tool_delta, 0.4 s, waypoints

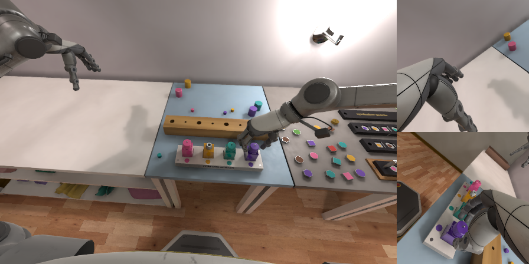R 193 446 305, 1 100 0, -100 1 4, 44, tips 14 20 134, 26 81 135, 7 81 135, -11 45 68. L -397 303 508, 0 100 0, -7 0 -100, 104, tips 9 10 133, 25 -112 135, 6 -113 135, -11 -113 131. Base. Camera 538, 0 77 64, 100 0 0

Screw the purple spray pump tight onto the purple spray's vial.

R500501500499500395499t500500500i500501500m500500500r500499503 L500500500 B500500500
